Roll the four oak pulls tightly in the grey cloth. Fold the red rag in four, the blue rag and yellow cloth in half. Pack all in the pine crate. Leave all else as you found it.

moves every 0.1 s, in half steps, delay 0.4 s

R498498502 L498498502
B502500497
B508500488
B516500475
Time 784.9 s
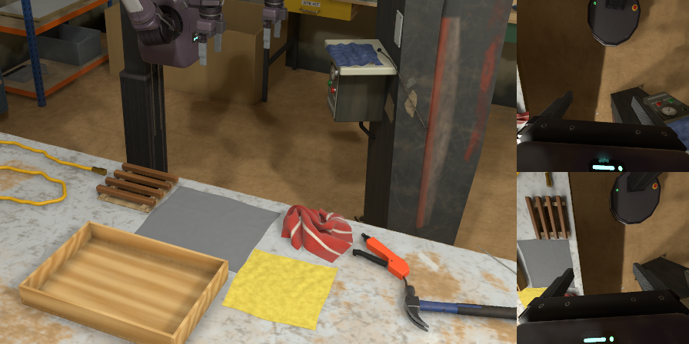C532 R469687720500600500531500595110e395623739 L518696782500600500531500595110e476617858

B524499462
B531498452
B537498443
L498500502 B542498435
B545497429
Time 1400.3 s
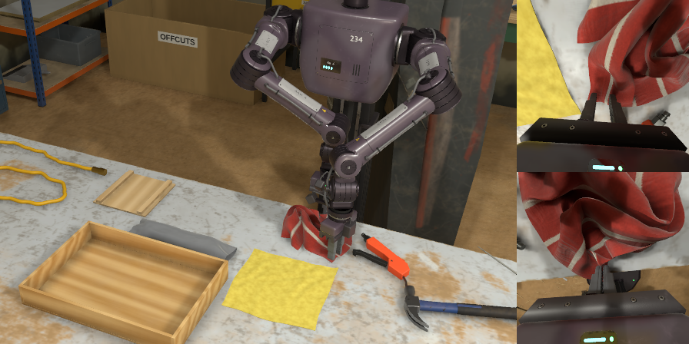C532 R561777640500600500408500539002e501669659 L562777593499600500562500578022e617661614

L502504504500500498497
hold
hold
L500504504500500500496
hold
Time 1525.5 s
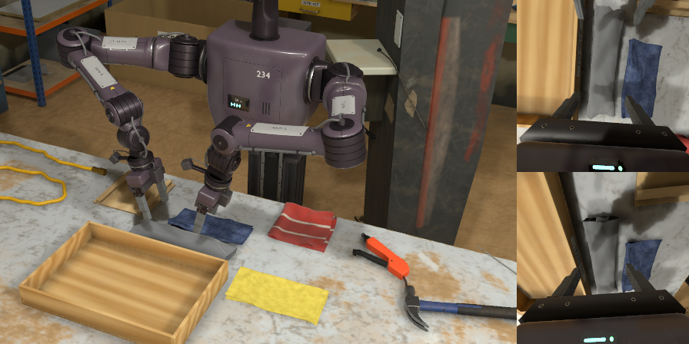C532 R440752604524597490537500593084e380663666 L473752592476597509537501593083e552668553

R502526504 L504526504
R502518500 L504520504
R502516500 L502516500
R502510500 L502510500
hold
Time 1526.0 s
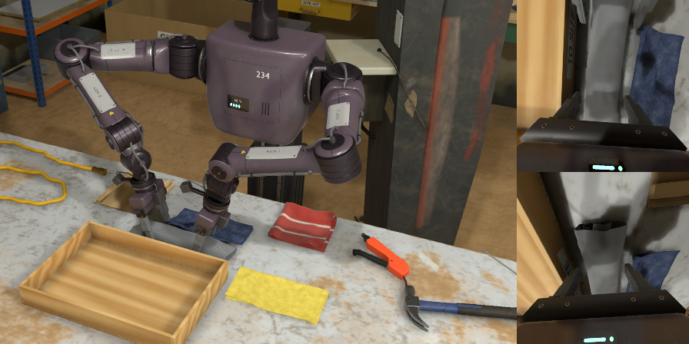C532 R441770605524597491537500593080e381668661 L472770592476597510537500593079e551677554

hold
R502498502500500502488 L502498502500500500488
R502498502
hold
hold
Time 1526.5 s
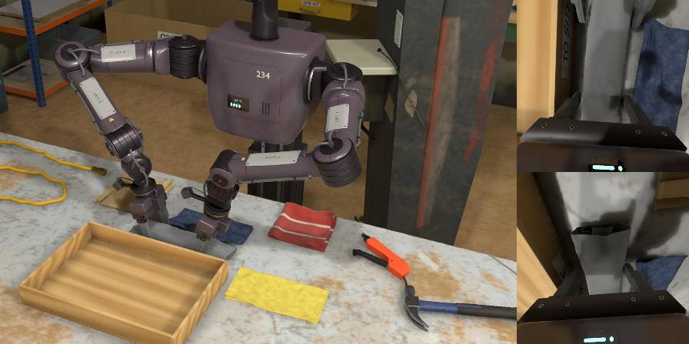C532 R441773605524597490537500593080e381669660 L472773592476597510537500593079e551679554

hold
hold
R502498502500502500494 L502498502500500500494
Re498492496
hold
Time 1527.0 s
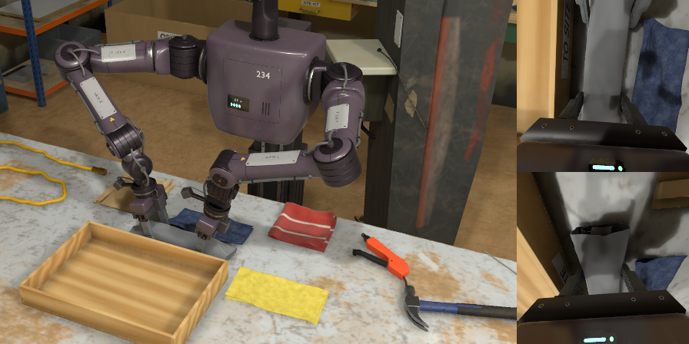C532 R441773605524597491537500593068e381669660 L472773592476597510537500593067e551679554

hold
hold
R502500502500498500496 L502500500500500500496
hold
R502498500500500500500
